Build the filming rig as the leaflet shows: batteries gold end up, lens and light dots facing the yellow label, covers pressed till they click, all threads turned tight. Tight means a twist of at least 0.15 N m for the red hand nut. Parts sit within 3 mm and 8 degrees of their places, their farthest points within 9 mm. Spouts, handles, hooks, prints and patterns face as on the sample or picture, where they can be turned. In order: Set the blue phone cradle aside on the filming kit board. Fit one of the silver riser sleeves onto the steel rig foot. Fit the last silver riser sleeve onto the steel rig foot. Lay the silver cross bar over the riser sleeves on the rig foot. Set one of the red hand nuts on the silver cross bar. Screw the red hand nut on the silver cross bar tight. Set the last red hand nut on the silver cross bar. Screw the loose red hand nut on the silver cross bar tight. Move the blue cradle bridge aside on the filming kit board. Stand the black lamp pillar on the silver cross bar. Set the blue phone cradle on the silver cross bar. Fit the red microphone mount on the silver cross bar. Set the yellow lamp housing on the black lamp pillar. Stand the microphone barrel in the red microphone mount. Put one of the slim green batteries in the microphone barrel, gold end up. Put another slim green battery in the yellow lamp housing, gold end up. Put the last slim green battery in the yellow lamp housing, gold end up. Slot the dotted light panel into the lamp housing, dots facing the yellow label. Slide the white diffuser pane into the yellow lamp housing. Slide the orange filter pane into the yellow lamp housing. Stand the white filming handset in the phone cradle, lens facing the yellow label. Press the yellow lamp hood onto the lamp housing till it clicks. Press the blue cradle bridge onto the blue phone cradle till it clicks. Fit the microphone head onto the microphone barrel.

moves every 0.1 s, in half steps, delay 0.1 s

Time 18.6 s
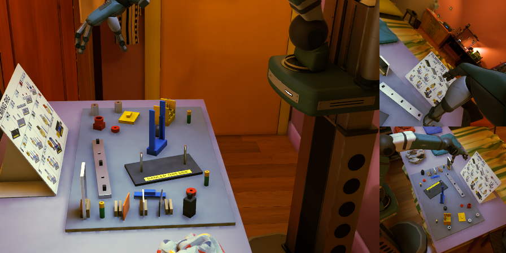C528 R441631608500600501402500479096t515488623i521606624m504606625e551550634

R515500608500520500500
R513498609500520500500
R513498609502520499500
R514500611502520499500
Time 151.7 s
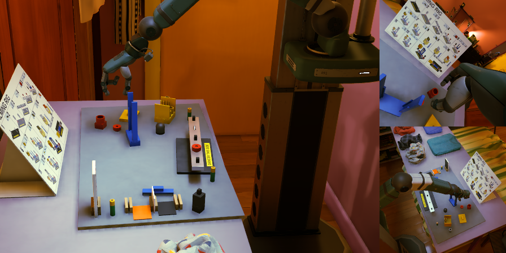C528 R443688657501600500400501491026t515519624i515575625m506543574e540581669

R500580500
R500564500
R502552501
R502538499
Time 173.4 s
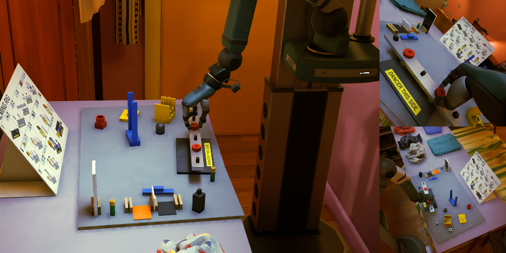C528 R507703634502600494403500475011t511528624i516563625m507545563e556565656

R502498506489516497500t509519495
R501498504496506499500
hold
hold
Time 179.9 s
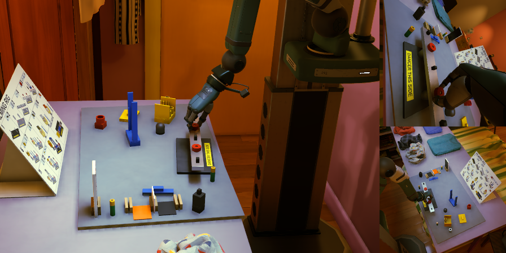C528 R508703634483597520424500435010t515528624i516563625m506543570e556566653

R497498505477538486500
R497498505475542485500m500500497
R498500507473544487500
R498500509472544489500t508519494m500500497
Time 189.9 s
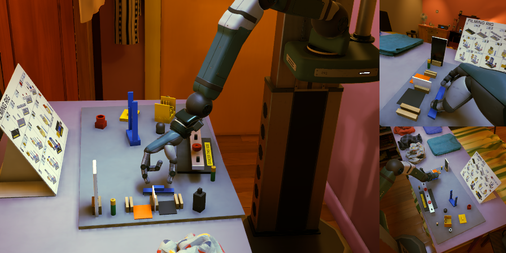C528 R482710566503586449400500496028t515517624i515577625m506543574e549594628

R502528499
R500522500
R500512500
hold
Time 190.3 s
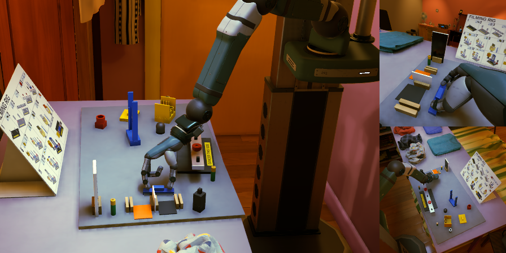C528 R482715567503586449400500495028t515517624i515577625m506543574e548598627

R500502500
hold
Rt500506500i500496500
hold
Ri500496500
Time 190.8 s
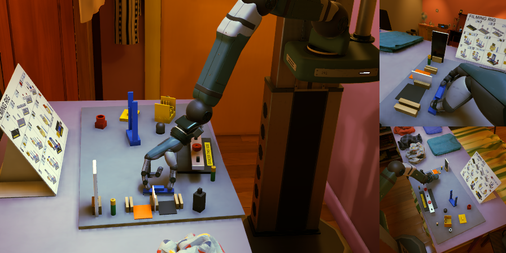C528 R482715566503586449400500496027t516518624i515576625m506543574e548598627

Rt499505500i500496500
Rt499504500i500501500
Rt499504500
Rt499505500
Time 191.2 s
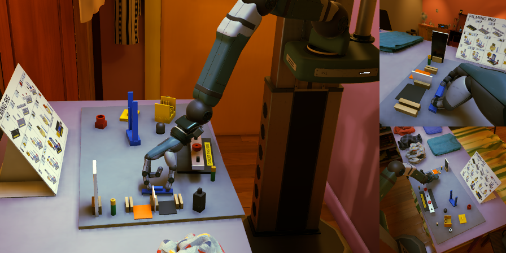C528 R482715566503586449400500496020t516523625i515573625m506543574e548598627

Rt499505500
Rt499505500
Rt499505499
Rt499505499
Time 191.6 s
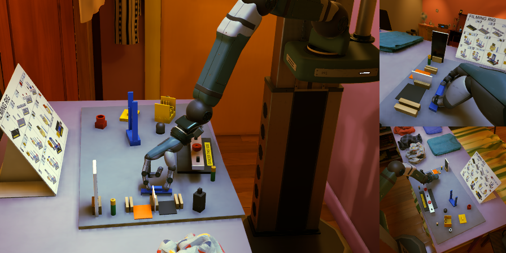C528 R482715566503586449400500496017t517527625i515575625m506543574e548598627

Rt499505499i499500500
Rt499503500
hold
Rt499500500i500497500
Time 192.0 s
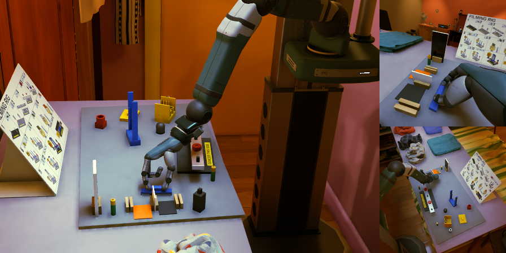C528 R482715566502586449400500495013t516531624i515575625m506543574e548598627

Rt500504498i501492499m500500498
Rt500506498i501490499m500500497
Ri501492499m500500497
Rt500508498i501492499m500500497
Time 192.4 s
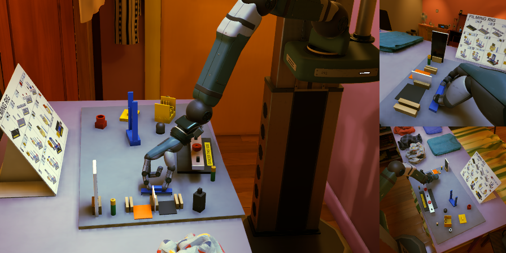C528 R482716567502586449400500495012t516531624i515573625m506543571e548599627

Rm500500497
Rm500500497
R498500501
R493488504m500500497
R482476509500502500500t500507498i500494499m500500497
R461480518500506500500t500504499i500497499
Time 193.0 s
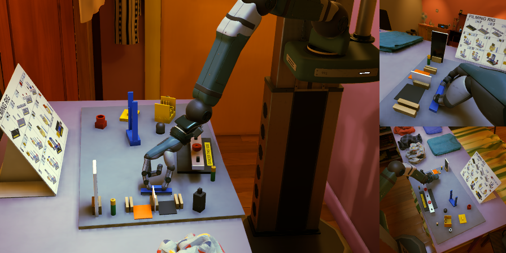C528 R482715567502586449400500496011t516532624i516573625m506543567e548598627

R441492528500510500500t500503499m500501499
R433500534500512500500m500501501
R434500536500510500500i500497500m500500502
R441502534501510502500
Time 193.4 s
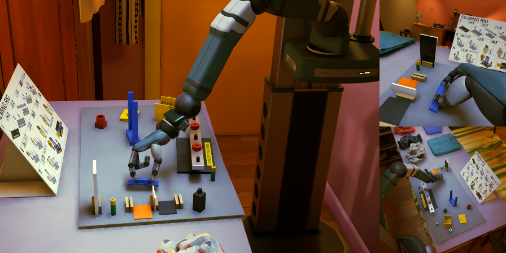C528 R471712572499586449400500502012t515531624i515573625m506544565e545599631

R450506527501508502500
R468514518
R486520508500502500500
R497514503
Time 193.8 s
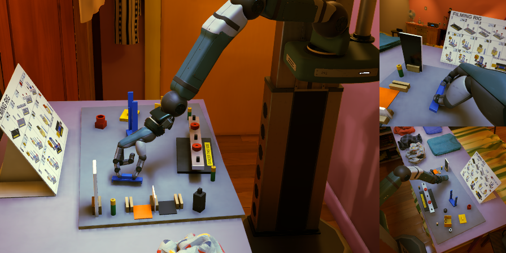C528 R461714577496586449400500507012t515531624i515574625m506544567e541604634

hold
Rt501504499m500500501
Rt501503500
Rt501504499i500496499
Rt501505499i501495499m500500499
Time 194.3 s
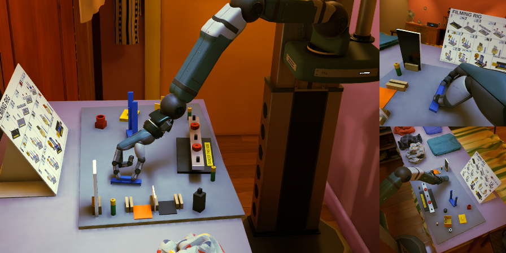C528 R460716578496586449400500507012t516531624i515573625m506544568e541606634

Rt501507498i501493499m500501498
R499500498504496501500t500505499i500494499m500500497
R499500498511490501500t500506498m500501498
R499500496518484499500t500503500i500497500
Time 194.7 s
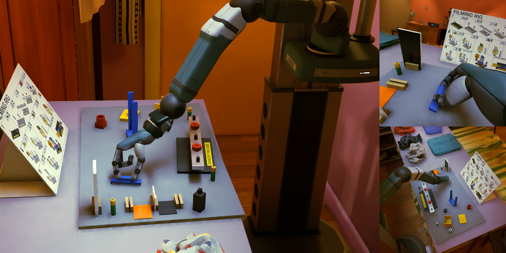C528 R460716578497587451400499505012t516532624i515573625m506544565e541606634

R499498496523480500500m500500501
R499498496523478501500
R499500496523476501500m500499502
R498500494524474503500t499503499
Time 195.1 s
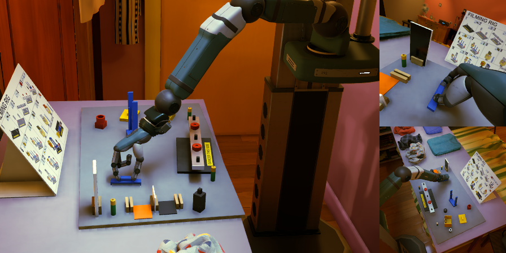C528 R460715578503594465400499490012t517531625i515573625m506544566e541606634

R498500494522474504500
R501500496520474505500
R501500496520474505500
R501500496516478506500
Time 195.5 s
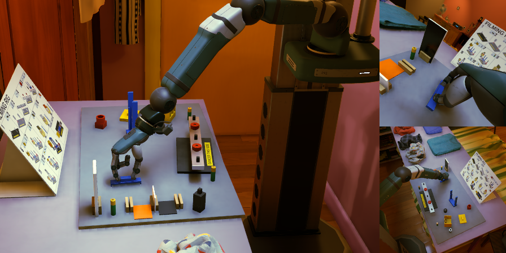C528 R460715577505598482404500471012t517531624i515573625m506544567e541607633

R501502496512482505500
R501502498507490502500i501496499m500500501
Rt498504499i501495499
Rt498505498i501494499m500501499
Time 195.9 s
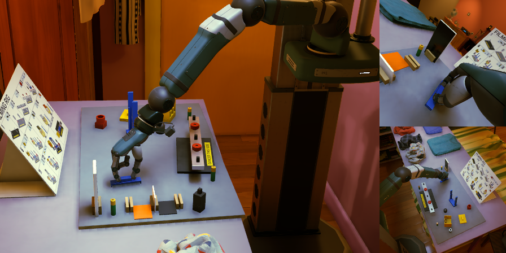C528 R460715577504599490408500461012t517532624i515573625m506544567e541608633

R500500500500500500500t498506498i501493499m500501498
R500500500t499508498i501491499m500500497
Rt499509497i501490498m500500497
R500502500500498500500t500506499i501494499
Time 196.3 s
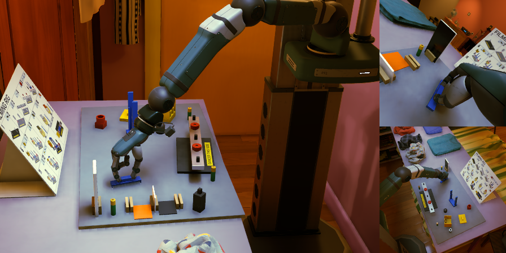C528 R460715577504599490408500461012t516532624i515573625m506544565e541608633

R501500498505494503500t500504499i501495499
R501500498509486504500m500500501
R501500498514478506500t500506498i501494499m500500501
R501500496517474509500t499504499i500495500
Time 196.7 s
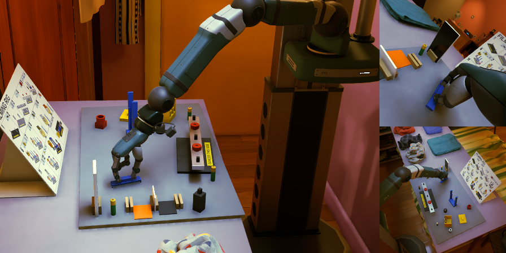C528 R460715577503600495411500454012t516532624i515573625m506544564e542608632

R503500495518470511500
R503502497519468513500
R503502497517468516500t498506499i501493499
R505502496517470516500t498507498i502492498m500500499
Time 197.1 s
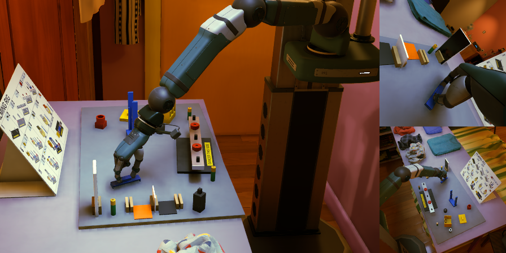C528 R460715577493599508423500436012t517532624i514573626m506544564e542608631

R505504496517470516500t498508498i502490498
R505504496516470518500t498509497i502489498
R506504498516470520500t498510497i502488498m500501499
R504504499514470521500i502487498
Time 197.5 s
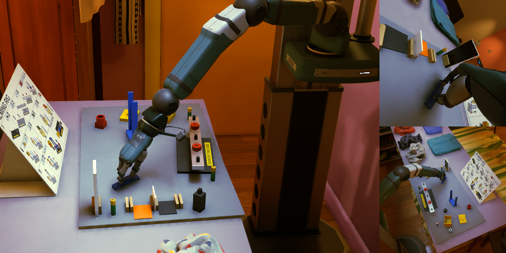C528 R460715577478596516440499420011t517533624i515573625m506544564e543607630

R504506499515472523500t498510497
R506506500513472523500
R506506500512474526500
R504508501510476528500
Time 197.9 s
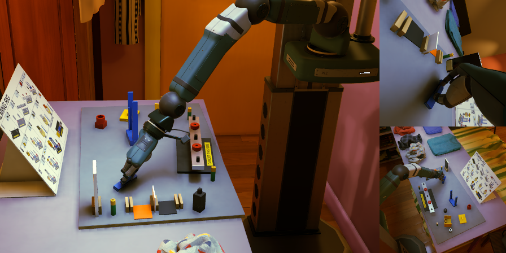C528 R461715577459589519458500409011t517533624i515573626m506545563e544605630

R504506501509478524500
R504502501508484521500t501509497i501489497
R502502499t501508498i501490498
R502502499501498504500t500504499i500495499
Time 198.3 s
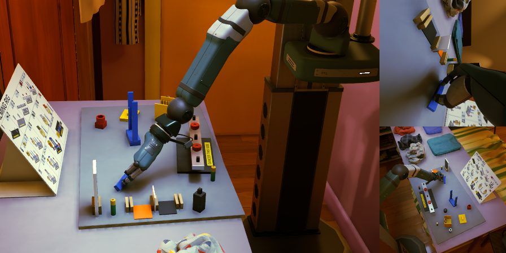C528 R461716577442579518471500404012t515532624i516572625m506545563e545605629

Ri500496499m500499501
Rt501505499
R500500500500500500500t500504499i500497499
Rt500501500i500499500m500501500
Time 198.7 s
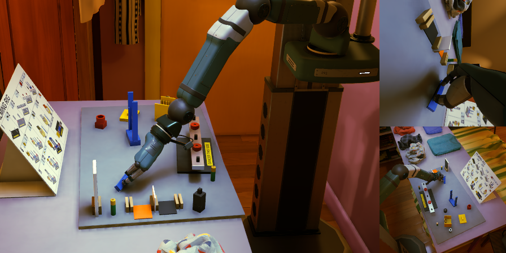C528 R461716577441579517471500404012t515531624i515573625m506544564e545605629

R500498500t500499500i500501500m500501499
Rt500497500i500503500
Rt500495500i500505500
Rt500484500i500510500m500499505
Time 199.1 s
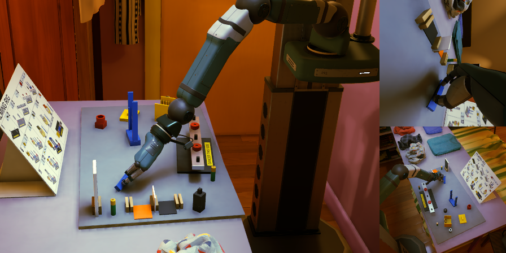C528 R461716577441579517472500404016t514529624i515575625m506545563e545605629

Rt500486500i500506500m500498507
Ri500501500m500498507
Rt501496500i500497500m500500506
Rm500500505
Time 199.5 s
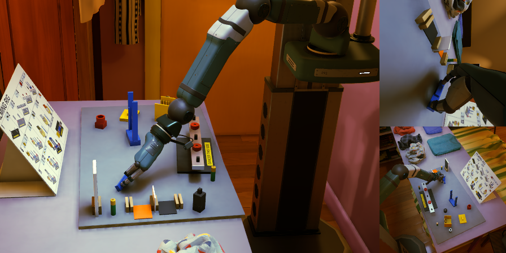C528 R461716577441579517472500404032t514515624i515581625m506543570e545605629

hold
hold
R500496500
R500486500
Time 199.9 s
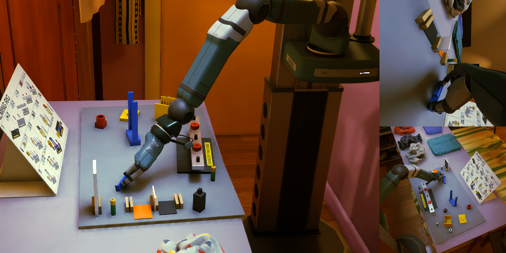C528 R461716577441579517472500404032t515515624i515579625m506543574e545605629

R500478500
R500476500
R500478500
R500488500
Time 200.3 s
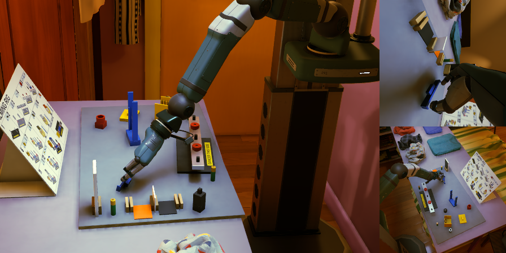C528 R461711577441579517472500404032t515514624i515579625m506543574e545602629

hold
hold
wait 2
R503500497498502494500t500505500i500495500
R509500495497506488500
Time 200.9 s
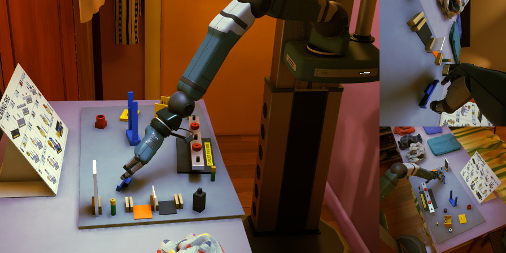C528 R461710577441579517472500404032t515514624i515579625m506543574e546601630

R512504492494510485500i500495500
R514510492494512485500t500504500i500495500
R512522492495510485500t500504500
R510532493496508487500i500496500
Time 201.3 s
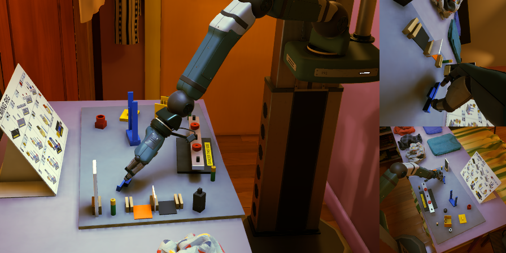C528 R463712575450585518465499406024t515519624i515573625m506543574e546601629

R507532496498506492500t500504500i500496500
R504524499t500504500i500496500
R500514500t500504500i500496500
Rt500504500i500496500
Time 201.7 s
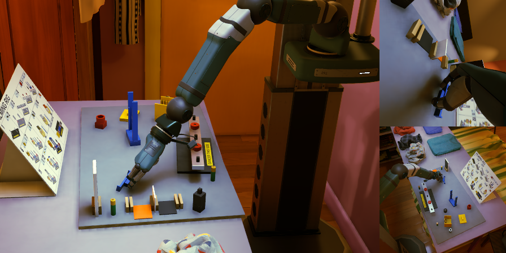C528 R465718575457588518461500408017t516524624i515569625m506543574e545605628

R500502500t500504500i500496500
Rt500505500i500496500
Rt500505500i500495500
Rt500505500i500495500
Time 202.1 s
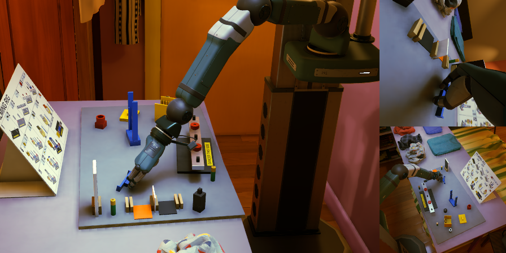C528 R465718575456588518461500408012t515528624i515565625m506543574e545606628

Rt500505500i500495500
Rt501505500i501494500
Rt500505500i501493500
Rt500505500i501493500
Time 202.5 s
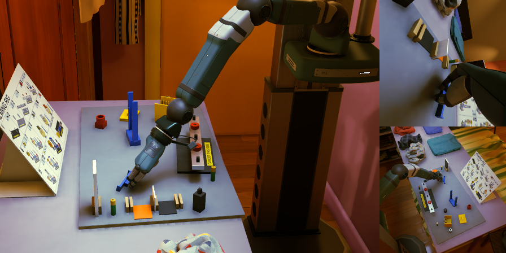C528 R465718574456588518461500408004t515533625i515561626m506543574e545606628

Rt500505500i501492499
Rt500505500i501492499
Rt500505500
Rt500502499i501495499
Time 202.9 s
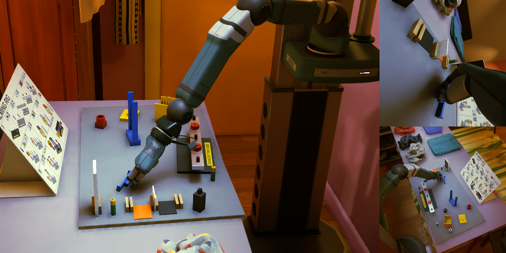C528 R465718574456588518461500408000t515539625i516554626m506543574e545606628

Rt500505498i501493498m500500498
Rm500500497
R494502502m500500497
R487502504500502500500m500500497
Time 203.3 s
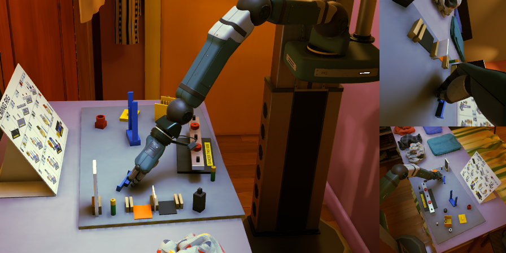C528 R465718574456588518461500408000t515541624i517552626m506543573e545606628

R485498505m500500497
R487492504
R488488503500502500500
R488488503
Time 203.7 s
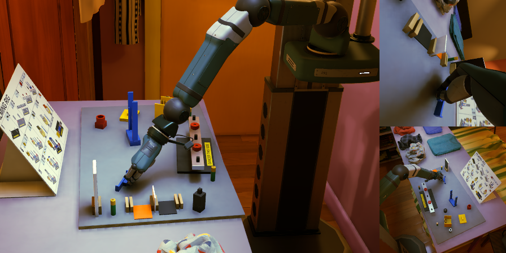C528 R462718575457588519460500408000t515540624i517551626m506544569e544607628

R488488503
R488488503
R487490504500502500500
R485492505
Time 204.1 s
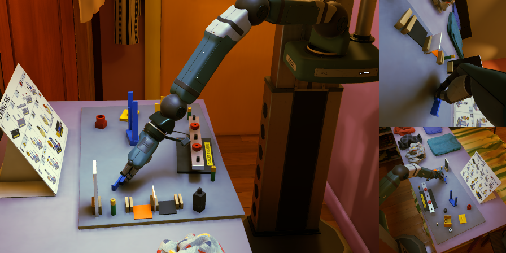C528 R460715576457588519460500409000t515540624i517551626m506543569e544606629

R488492503
R494490502
R500488500
R506486498
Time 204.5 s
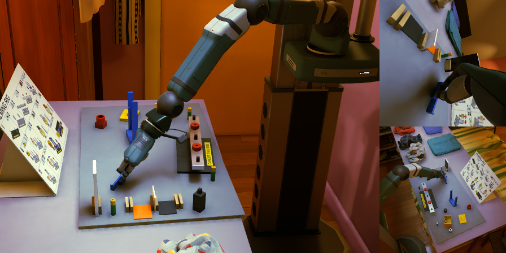C528 R458713576457588520459500409000t515540624i517551626m506543569e544606630

R508486498
R510488499
R506492498
Rt501504499
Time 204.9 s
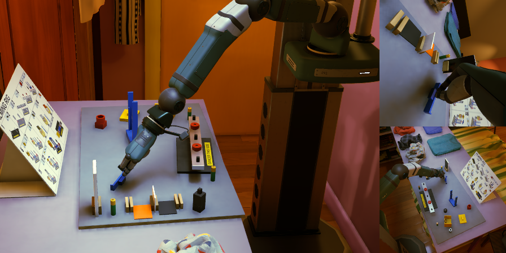C528 R459711576457588519459500409000t515540624i517551626m506543569e545603630

R500500500
Ri501496499
hold
hold
R502502499501496504500t500501499i500499500
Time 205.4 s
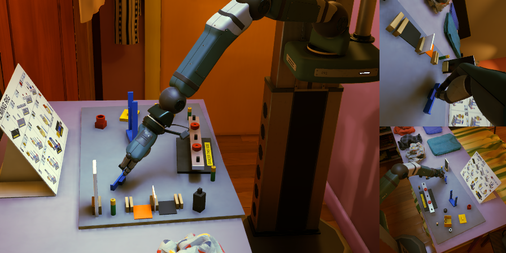C528 R459710576457588519459500409000t515540624i517551626m506543569e545602630

R502506499504494505500t500492500i499510501m500500502
R504510499505492509500t500481500i499521501m500500505
R504510499503490512500t500479500i498524500m500500505
R506510498503490512500i499519499
